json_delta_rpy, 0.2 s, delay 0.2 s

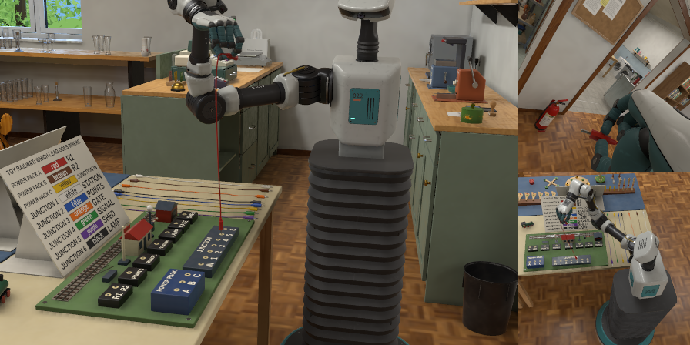R 458 -326 1287, 24 32 -92, 57 72 40, 1, tips 18 34 107, 20 55 107, 7 45 62, -10 43 56, -22 42 51. Base. Camera 1928 2 1416, -95 -16 -26, -18 98 2

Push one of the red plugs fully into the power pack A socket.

{"arm": {"position": {"x": -0.7, "y": -0.5, "z": 0.2}, "grip": 0.00}, "base": {"forward": 8.9, "left": 0.0, "turn_left": 0.0}}
